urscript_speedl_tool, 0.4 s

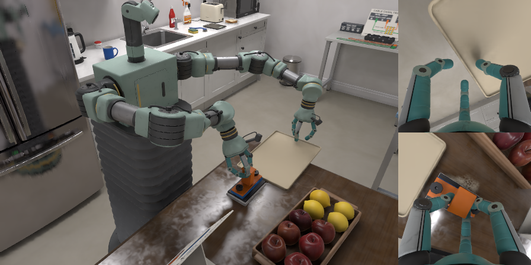R 165 707 810, 39 87 -30, -61 0 -79, 18, tips 0 -29 147, 6 9 142, -7 9 142. L 467 775 1152, -8 99 -10, -64 -12 -76, 50, tips 0 33 146, 29 -17 146, -29 -17 146. Base. Camera 798, 0 55 84, 100 1 0

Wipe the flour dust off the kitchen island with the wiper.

speedl(in_tool([0.091, 0.004, 0.053, 0.00, 0.00, 0.00]), a=5) # right
rq_move(250) # right
set_thumb([0.000, 0.000, 0.000]) # right
set_index([0.000, 0.000, 0.000]) # right
set_middle([0.000, 0.000, 0.000]) # right
speedl(in_tool([0.000, 0.000, 0.000, 0.00, 0.00, 0.00]), a=5) # left
rq_move(166) # left
set_thumb([0.000, 0.000, 0.000]) # left
set_index([0.000, 0.000, 0.000]) # left
set_middle([0.000, 0.000, 0.000]) # left
set_base([0.000, 0.000, 0.000])
